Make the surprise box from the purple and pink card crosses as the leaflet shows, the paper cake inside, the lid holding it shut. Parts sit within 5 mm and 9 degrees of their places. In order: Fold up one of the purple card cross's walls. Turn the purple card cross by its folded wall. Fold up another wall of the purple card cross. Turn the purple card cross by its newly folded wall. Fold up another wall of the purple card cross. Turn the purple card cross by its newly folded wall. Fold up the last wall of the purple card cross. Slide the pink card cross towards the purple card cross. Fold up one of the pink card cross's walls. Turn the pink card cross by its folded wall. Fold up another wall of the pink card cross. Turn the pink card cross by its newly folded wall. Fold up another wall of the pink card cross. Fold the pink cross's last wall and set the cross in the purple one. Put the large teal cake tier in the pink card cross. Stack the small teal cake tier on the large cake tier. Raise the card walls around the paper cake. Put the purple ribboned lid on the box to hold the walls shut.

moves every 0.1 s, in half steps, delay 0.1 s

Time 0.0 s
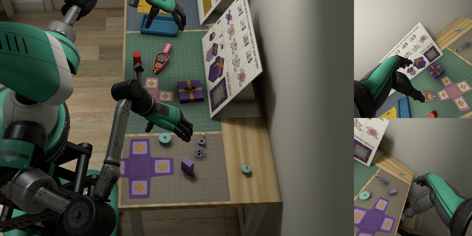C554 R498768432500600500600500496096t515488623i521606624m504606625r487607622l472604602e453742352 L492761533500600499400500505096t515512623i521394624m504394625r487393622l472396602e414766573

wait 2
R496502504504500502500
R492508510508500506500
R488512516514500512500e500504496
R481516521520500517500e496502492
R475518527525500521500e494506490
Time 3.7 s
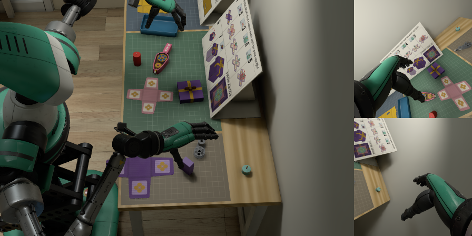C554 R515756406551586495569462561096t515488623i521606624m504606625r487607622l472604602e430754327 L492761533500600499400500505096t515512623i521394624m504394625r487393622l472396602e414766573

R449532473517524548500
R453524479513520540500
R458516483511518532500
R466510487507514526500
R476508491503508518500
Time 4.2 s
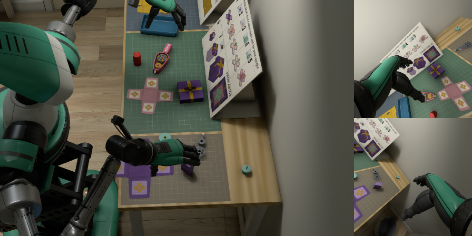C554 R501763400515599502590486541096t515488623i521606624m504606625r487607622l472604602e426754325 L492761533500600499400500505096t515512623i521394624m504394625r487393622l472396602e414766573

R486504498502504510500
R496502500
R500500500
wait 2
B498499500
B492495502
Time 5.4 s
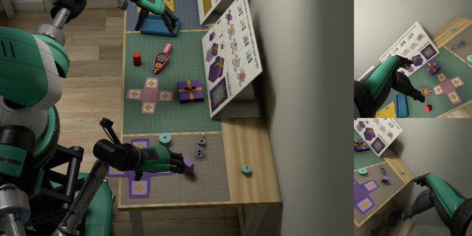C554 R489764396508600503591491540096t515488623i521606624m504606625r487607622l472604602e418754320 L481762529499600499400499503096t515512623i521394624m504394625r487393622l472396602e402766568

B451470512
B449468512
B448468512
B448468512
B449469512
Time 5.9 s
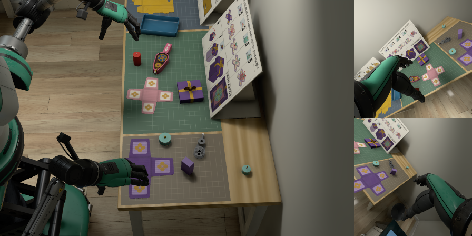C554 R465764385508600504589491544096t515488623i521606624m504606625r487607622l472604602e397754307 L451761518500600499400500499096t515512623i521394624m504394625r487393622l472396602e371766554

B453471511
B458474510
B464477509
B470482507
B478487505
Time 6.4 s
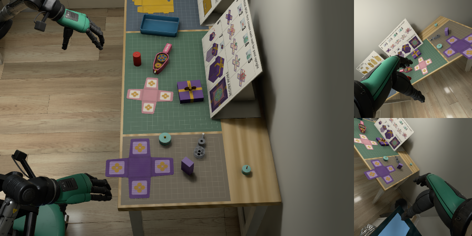C554 R444764375508600504588491547096t515488623i521606624m504606625r487607622l472604602e378754294 L426761508500600499400500496096t515512623i521394624m504394625r487393622l472396602e342766539

B486492503
hold
hold
hold
hold
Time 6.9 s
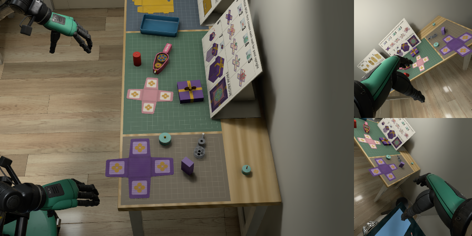C554 R436764371508600504587491548096t515488623i521606624m504606625r487607622l472604602e373754290 L416761504500600499400500494096t515512623i521394624m504394625r487393622l472396602e335766535

hold
hold
hold
hold
hold
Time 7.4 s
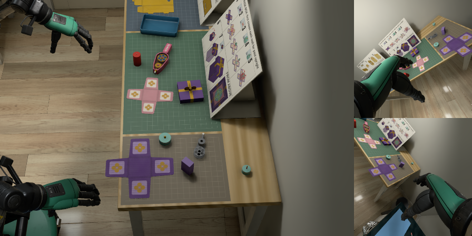C554 R437764372508600504587491548096t515488623i521606624m504606625r487607622l472604602e373754290 L417761504500600499400500494096t515512623i521394624m504394625r487393622l472396602e335766535

hold
hold
Lt507496501i500497499m500499500
Lt537473501i501491496m500491499r500496499
Lt557443487i503475486m500478495r498487495l497496497
Lt549419466i505470479m500462483r496472485l494491493
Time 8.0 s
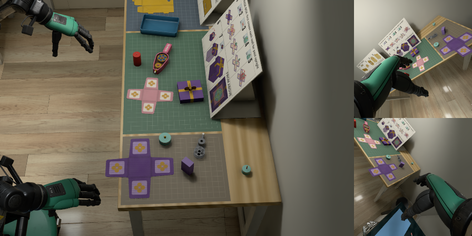C554 R437764372508600504587491548096t515488623i521606624m504606625r487607622l472604602e373754290 L417761504500600499400500494094t541497625i522389622m504387625r487390621l472395602e335766535

Lt509414454i504473478m500465480r496470480l490484486
Lt485441465i503485485m500479484l491484485
Li501495495m500492492r499491492l495493493
Lt488491497i501497497m501500499l498498497
Lt496503507i501506506m501529518r500512510l499502501
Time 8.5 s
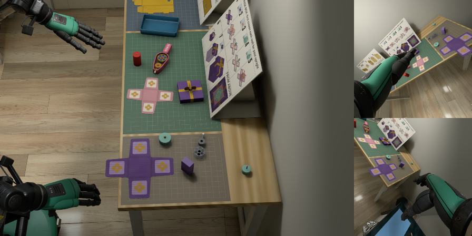C554 R437764372508600504587491548096t515488623i521606624m504606625r487607622l472604602e373754290 L417761504500600499400500494030t562400576i526361602m504349606r483357600l462381590e335766535

Lt491511513i502518514m501583514r503556522l502525513
Lt483517515i502526518m501605472r506596495l511566504
Lt475517510i502520512m501573442r506585451l516576470
Lt483511504i501512506r504543440l511548450
Lt492504499r501508464l507513464
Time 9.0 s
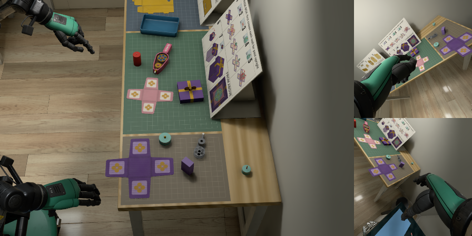C554 R437764372508600504587491548096t515488623i521606624m504606625r487607622l472604602e373754290 L417761504500600499400500494000t537417594i529386620m506461578r490462581l474461581e335766535

Lt499503501m500500493r500500489
Lt500503502m500499495r500500496l501499495
Rt507504501i500503499m500501500 Lt500503501m500499496l501500498
Rt537527501i501509496m500509499r500504499 Lt500501500l500500498
Rt557557487i503525486m500526493r499513495l497504497 Lt499500500l500499499
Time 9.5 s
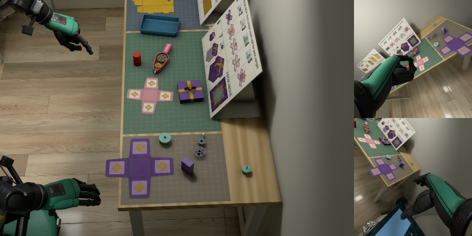C554 R437764372508600504587491548096t520491624i521607624m504607625r487607622l472604602e373754290 L417761504500600499400500494000t533422594i529389622m506460565r490463559l478463556e335766535

Rt549581466i505530479m500533487r496528485l494509493 Ll500499499
Rt509586454i504527478m500529484r496530480l490516486
Rt485559465i503515485m501520484l491516485
Rt479529484i501505495m501510491r498509492l495507493
Rt488509497i501503497m500501499l498502497
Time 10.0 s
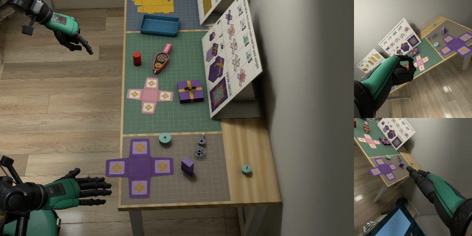C554 R437764372508600504587491548032t566597578i526639602m504649606r483641601l462620590e373754290 L417761504500600499400500494000t532422594i529389622m506460564r490463558l478463555e335766535

Rt493498505i501494506m500474517r500488510l499498501
Rt491489513i502482514m500417515r504439521l502474513
Rt485483516i502474518m501396473r507402492l511434504
Rt478483511i502480512m501426444r506416449l516424470
Rt482491504i501488506r504461440l511453450
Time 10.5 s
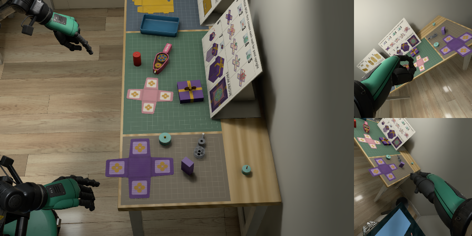C554 R437764372508600504587491548000t550591589i528622616m505565617r486577619l467585606e373754290 L417761504500600499400500494000t532422594i529389622m506460564r490463558l478463555e335766535

Rt491494501l506487462
Rt498497501m500500493l502501486
Rt500497502m500501494l501501496
Rt500498501m500501496 L502502500500502500500
L510508500498506502500
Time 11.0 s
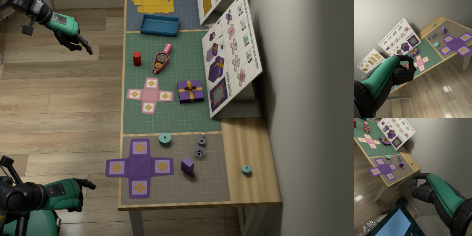C554 R437764372508600504587491548000t533580594i529611622m505540566r490538559l478537556e373754290 L417761504500600499400500494000t532422594i529389622m506460564r490463558l478463555e335766535

L528520499494514504500
L548534495488526504500
L566552490486536504500e544536489
L581566480486544502500e552538483
L593578465486548500500e567540476
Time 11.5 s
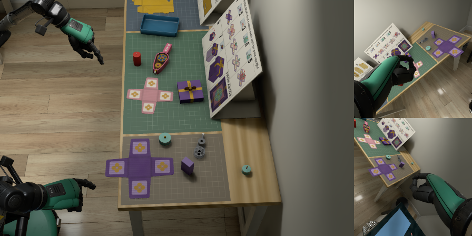C554 R437764372508600504587491548000t533578595i529610622m505540564r490538559l478538555e373754290 L428770503495600491401497516000t532422594i529390622m506460564r490463558l478463555e342771534

L602588447488552498500e575538468
L606596431492556494500e581532460
L604596419496554490500e583524452
L594594415502550488500e577516450
L580586416506546486500e569506450
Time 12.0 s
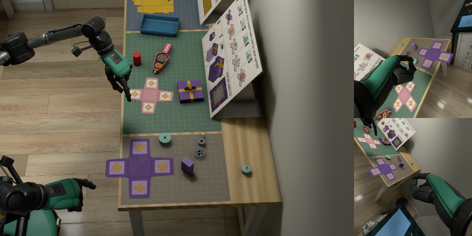C554 R437764372508600504587491548000t533578595i529610622m505540564r490538559l478538555e373754290 L455794486493599487420502560000t532422594i529390622m506460564r490463558l478463555e363780525

L568574424510542484500e561500452
L554558435510534484500e549496457
L537544453508524488500e535496469
L523526471506514492500e521498481
L510512486504508496500e510500490
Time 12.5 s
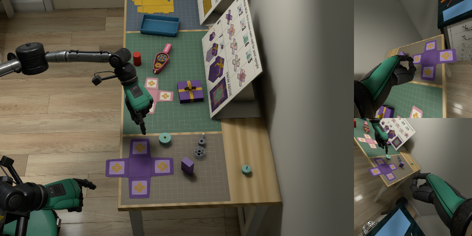C554 R437764372508600504587491548000t533578595i529610622m505540564r490538559l478538555e373754290 L470810470500600496443503582000t532422594i529390622m506460564r490463558l478463555e378780513

hold
L500500500500500498500
hold
hold
Re504506502
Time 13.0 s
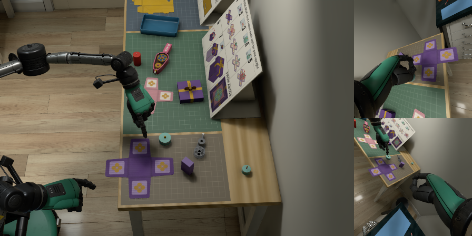C554 R437764372508600504587491548000t533578595i529610622m505540564r490538559l478538555e373754290 L471811469502600497445503584000t532422594i529390622m506460564r490463558l478463555e380780512

Re512522504
Re518528508
Re520532511
R500498502e524538513
R500498502498500498500e526540517
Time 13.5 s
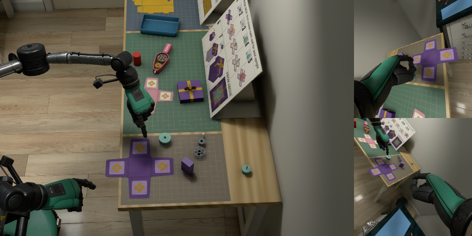C554 R437764372508600504587491548000t533578595i529610622m505540564r490538559l478538555e376759292 L471811469502600497445503583000t532422594i529390622m506460564r490463558l478463555e379780512

Re527542521
Re527542523
Re527544525
R500502504 L500510500
R498510510502504498500 L500528502
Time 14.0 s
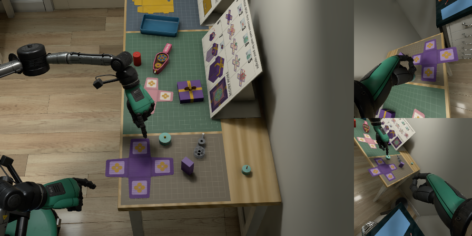C554 R437764372508600504587491548000t533578595i529610622m505540564r490538559l478538555e383770297 L471812469502600497445503583000t532422594i529390622m506460564r490463558l478463555e380781512

R493526522502508496500 L498550502
R491538532502512494500 L498562500
R491552544504516492500 L500560500
R491564552504518490500 L500548500
R488574560504522488500 L500528500
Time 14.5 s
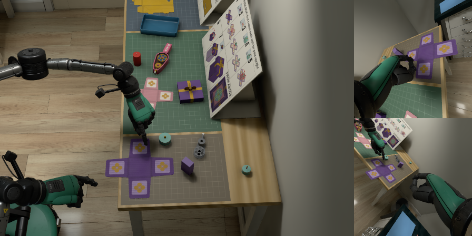C554 R436774380513599505591485538000t533578595i529610622m505540564r490538559l478538555e384774299 L471825469502600497445503583000t532422594i529390622m506460564r490463558l478463555e378785511

R486580568504524486500
R484586574504526484500
R484592580504528482500e538548567
R484598584504532482500e540552583
R484600586503532482500e537556599
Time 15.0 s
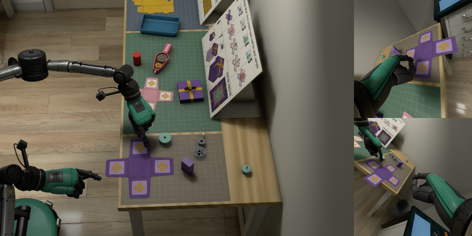C554 R433794397526596504595474518000t533578595i529610622m505540564r490538559l478538555e391785310 L471827469502600497445504583000t532422594i529390622m506460564r490463558l478463555e378787511

R486600586501532480500e529564613
R486602586501532480500e515570620
R486600586501532480500e503564622
R488598586499530482500e477576623
R490592584499528482500e443592618
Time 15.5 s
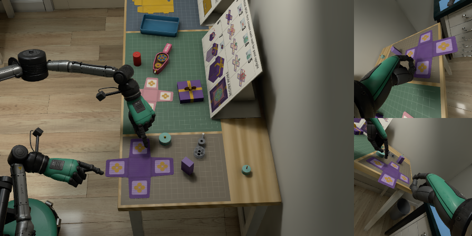C554 R428824421543590494589456487000t533578595i529610622m505540564r490538559l478538555e396801340 L471828469502600497445503583000t532422594i529390622m506460564r490463558l478463555e378787511

R488588578498526484500e425586612
R488578570496524484500e421566602
R490572562496522486500e433538594
R493562552496518490500
R497550544498516492500
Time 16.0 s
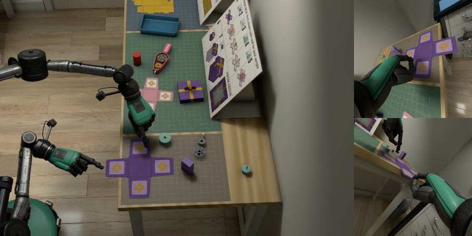C554 R425845440552583480577444470000t533578595i529610622m505540564r490538559l478538555e379820369 L471827469502600497445504583000t532422594i529390622m506460564r490463558l478463555e378787511

R497536530498512494500
R497522518
R500512508500502500500
R500506504
hold
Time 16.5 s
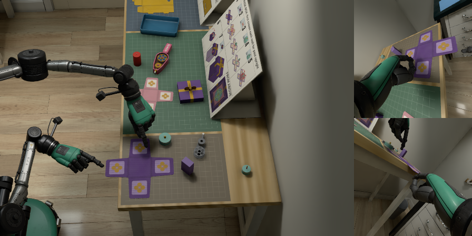C554 R424852445553581474573441465000t533578595i529610622m505540564r490538559l478538555e373819381 L471828469502600497445504583000t532422594i529390622m506460564r490463558l478463555e378787511

R500500500
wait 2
L498516494
L496532490
L496540490
L498536494
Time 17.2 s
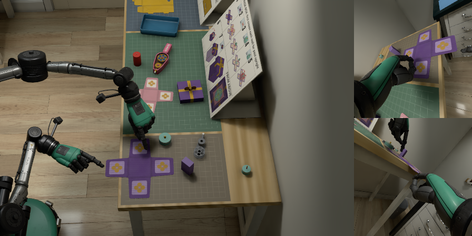C554 R424853446553581475573441465000t533578595i529610622m505540564r490538559l478538555e373819381 L470831468502600497445503583000t532422594i529390622m506460564r490463558l478463555e378788510

L498528498
L500518500
Li500500499
L498508500i499500500
Li499502500
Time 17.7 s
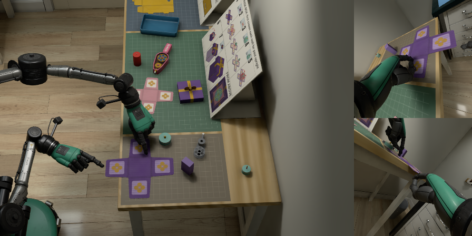C554 R424852446553581475573441465000t533578595i529610622m505540564r490538559l478538555e373819381 L470836467503600496445504583000t532422594i530389621m506460564r490463558l478463555e377790510

Li499503501
R504500500
R526504497
R548506495500498500500
R544498495 Li499504502
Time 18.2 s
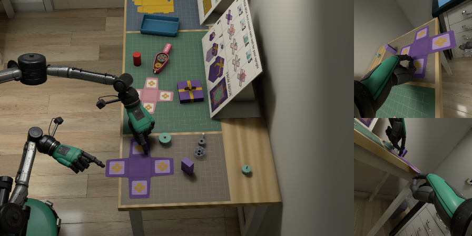C554 R426853445553581475573441465000t533578595i529610622m505540564r490538559l478538555e373819381 L470837467503600496445505583000t532422594i529388620m506460564r490463558l478463555e377791510

R524484497
R508466496502498500500 Li499504502
R502454498502496502500
R504444496502494504500i500501499 L500506500i499504502
R510442492502490508500e533488471 Li499505502
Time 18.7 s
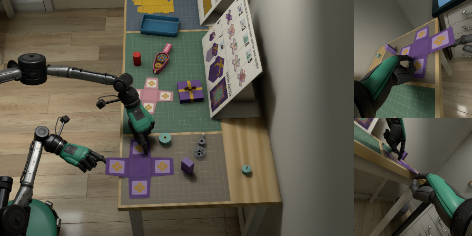C554 R432847445553582476574442466000t533578595i529610622m505540564r490538559l478538555e377817379 L470837467503600496445505583000t532422594i529389621m506460564r490463558l478463555e377791510

R522442485504480514500i500501499e551478449
R533442477505470520500i499500500e562468428 Li500504501
R545448471507464526500e554468419
R553456469505462532500e544466419 Li500504501
R561468472503462534500e534468427
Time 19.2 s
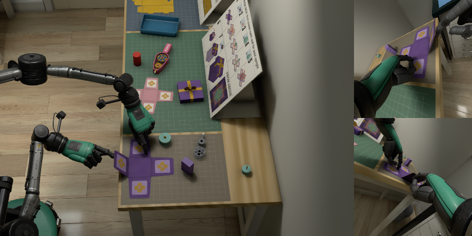C554 R439833441543590490588456481000t533578595i528610621m505540564r490538559l478538555e389811365 L470836467503600496445505583000t532422594i529390621m506460564r490463558l478463555e377791510

R565480476503464534500e526472441
R560500484503474530500
R554516494501486526500i501501500
R542526501499496520500 Li499505502
R530530501500500514500
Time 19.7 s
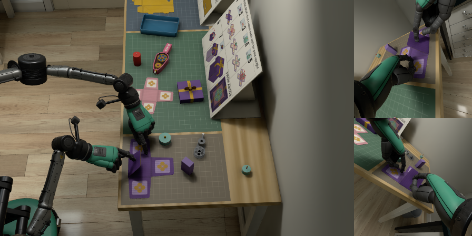C554 R453831436517599501598483505000t533578595i528610621m505540564r490538559l478538555e395805354 L470837467503600496445505583000t532422594i529390621m506460564r490463558l478463555e377791510

R518530501500500508500
R510524500500500504500
R504514500i500500499
hold
hold
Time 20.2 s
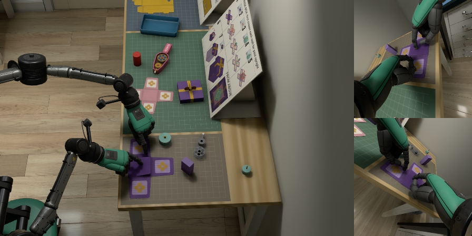C554 R457837436510600500599490506000t533578595i529610621m505540564r490538559l478538555e395805356 L470836467503600496445505583000t532422594i529390621m506460564r490463558l478463555e377791510

Ri499499500
hold
Ri499498501
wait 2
R500504500
R500506500i499498501 Li500505502
hold
Ri500497502
R502506500i500497502
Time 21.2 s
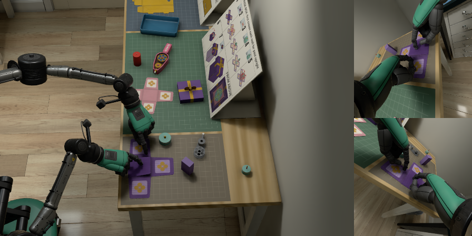C554 R457837436511599501599489506000t533578595i529611621m505540564r490538559l478538555e395805356 L470836467503600496445505583000t532422594i529390621m506460564r490463558l478463555e377791510

hold
R502502500500500504500
R502484500500500508500i500499501
R502458498500500514500i500499500
R504424498497500518500i500499500
R506406498497500522500i500501499e529446525 Li499505502
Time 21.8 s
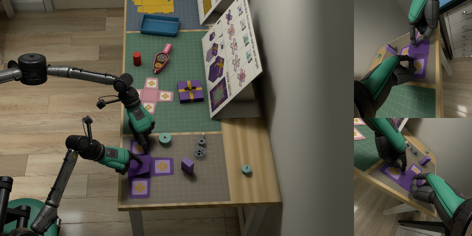C554 R457833436506600501600494506000t533578595i529609622m505540564r490538559l478538555e396804357 L470836467503600496445505583000t532422594i529390621m506460564r490463558l478463555e377791510

R504414498497500520500
R500436496500500514500
R486474498500500508500
R472508497e500502486
R456526497e503502470 Li499505501
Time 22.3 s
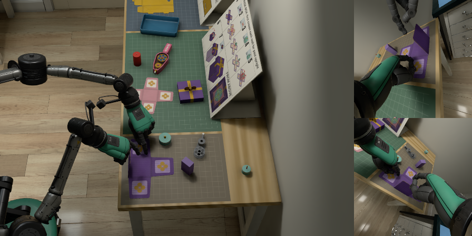C554 R455816435491600500599509506000t533578595i529610621m505540564r490538559l478538555e401794361 L470836467503600496445505583000t532422594i529390622m506460564r490463558l478463555e377791510

R446524496e505492462
R440518496e507486464
R440510496500500502500e509480468
R456500497e511480480
R476488499e510478490 L498504504
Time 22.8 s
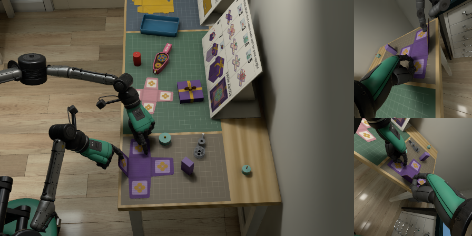C554 R441820434492600500600508506000t533578595i529610621m505540564r490538559l478538555e402792352 L470836467503600496445505583000t532422594i529390621m506460564r490463558l478463555e377791510

R488470500e512466496 L500488508
R488462500500502498500e514456496 L500464512
R454488505498512484500e512458496 L496434510500498500500i500502501
R418530508499522470500e510470508 L486416500492498496500i501497499
R418560512497528460500e501496534 L469406471474500483500i501496499e461488541
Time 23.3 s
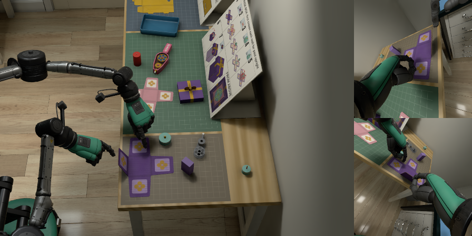C554 R433816435500600500600500500000t533578595i529610621m505540564r490538559l478538555e405783350 L470827468503600496444505583000t532422594i528394623m506460564r490463558l478463555e377788511

R440576514495532456500e492522562 L454410445459502473500
R465592523491532454500e482536586 L452426441457502473500
R483608528489532454500e481510610 L459450451465502477500i500499500
R495614528487530458500e472482633 L479474471478502487500
R501604526487528462500e456488637 L492492490
